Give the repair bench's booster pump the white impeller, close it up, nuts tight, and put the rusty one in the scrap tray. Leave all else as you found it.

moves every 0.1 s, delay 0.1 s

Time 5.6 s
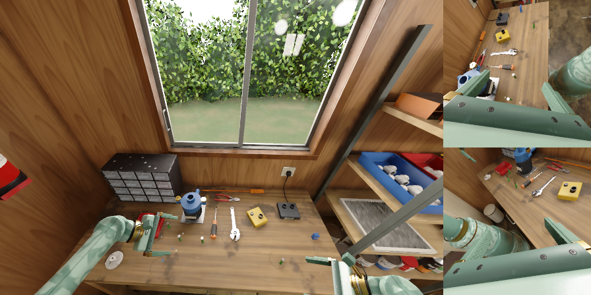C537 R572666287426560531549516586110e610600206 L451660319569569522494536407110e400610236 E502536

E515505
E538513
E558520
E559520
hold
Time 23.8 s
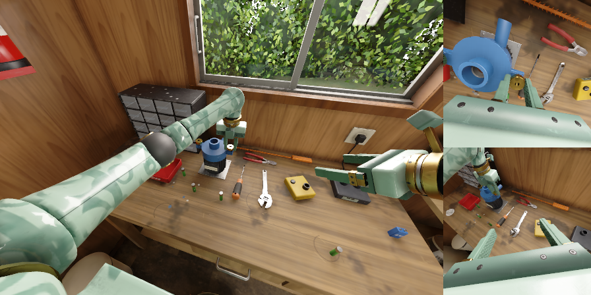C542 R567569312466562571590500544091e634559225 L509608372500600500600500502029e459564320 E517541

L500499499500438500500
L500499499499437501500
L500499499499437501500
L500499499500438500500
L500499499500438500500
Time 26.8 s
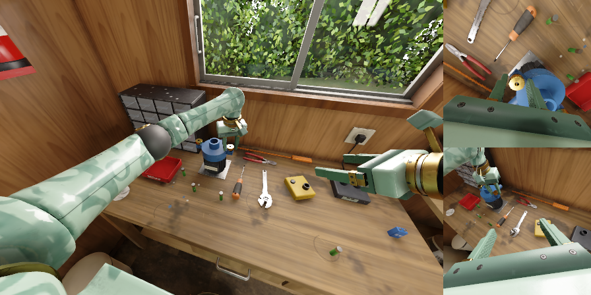C542 R567569312466562571590500544091e634559226 L509608372500600500400500505039e457560322 E517541

L500499500500562500500
L500500499500562500500
L500500499500563500500
L500499500500563499500
L500499500500562499500
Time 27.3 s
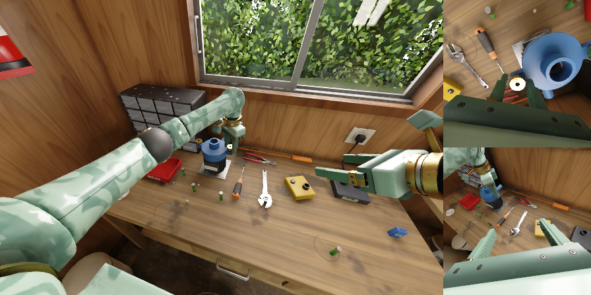C542 R567569312466562571590500544091e634559226 L509608372500600500460500592039e458562321 E517541

L500500499500563500500
L500500499501562500500
L500500500501562500500
L499499500500563500500
L500499499500562500500
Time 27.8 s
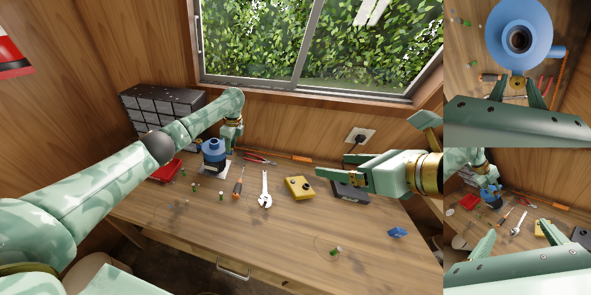C542 R567569312466562571590500544091e634559226 L509608372500600500566500575039e459564321 E517541

L500499500500562499500
L500500500500562499500
L499500500500562500500
L500500499501562500500
L500499499500563499500
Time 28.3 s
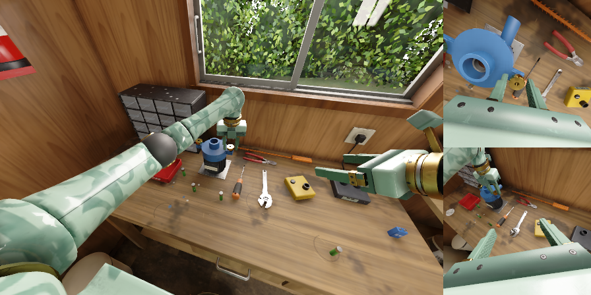C542 R567569312466562571590500544091e634559226 L509608372499600500597500475039e460565320 E517541

L500499499500563499500
L500499500500558500481
L500500500500534500500
L500499500500504500500
L500499499500473499500
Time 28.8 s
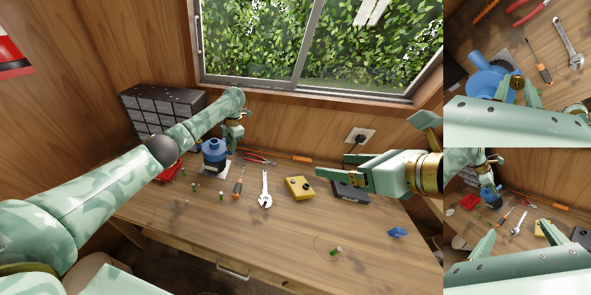C542 R567569312466562571590500544091e634559226 L509608372499600500544500410029e461566320 E517541

L500499499500451500500
L500499499500440500500
L500499499500437500500
L500499499500438500500e497495503
L500499499500438500500
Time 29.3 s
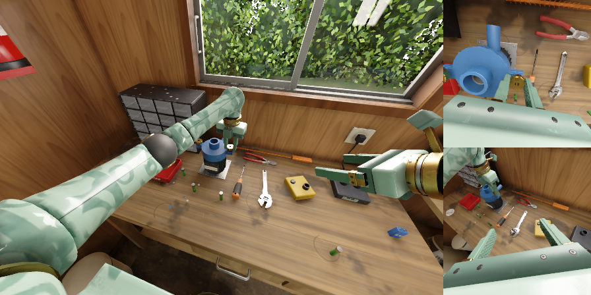C542 R567569312466562571590500544091e634559226 L509608372500600500598500480029e459565320 E517541

L500499499500437501500
L500499499500437501500
L500499499500438500500
L500499499500438500500
L500499499499438501500
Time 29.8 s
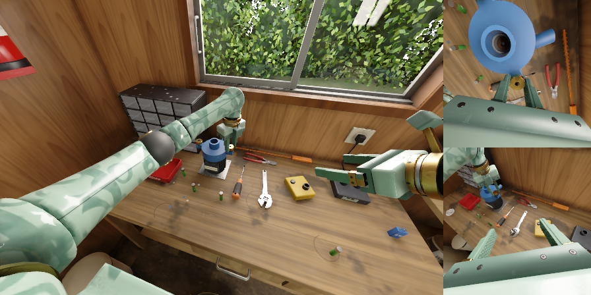C542 R567569312466562571590500544091e634560225 L509608372500600500561499579029e458563321 E517541

L500499499499437500500
L500499499500437500500
L500499499499438500500
L500499499499437500500
L500499499499438500500
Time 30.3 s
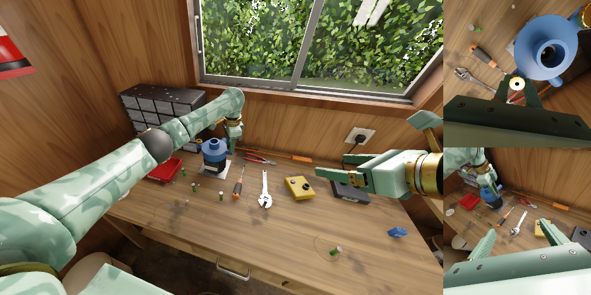C542 R567569312466562571590500544091e634560225 L509608372500600501455500589029e457562321 E517541

L500499499499438500500
L500499499499438500500
L500499499500437500500
L500499499500437500500
L500499499500438500500
